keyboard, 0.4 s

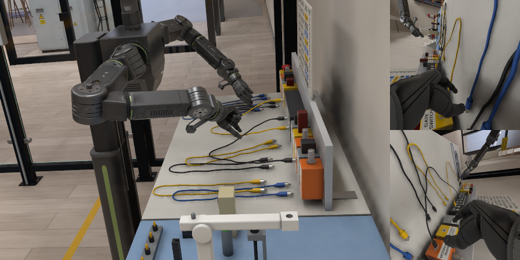R 80 550 1300, 64 76 -5, 11 -3 99, 20, tips 13 17 105, 13 62 106, 5 37 62, -8 34 55, -18 32 50. L 181 678 1924, 64 76 -8, 10 3 99, 15, tips 13 -20 105, 13 -59 105, 5 -37 63, -8 -34 56, -18 -33 50. Base. Camera 721, -4 38 93, 100 10 0

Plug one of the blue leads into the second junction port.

R> x1 L> d1 f23 x9 thumb 0 -5 0 index 0 4 0
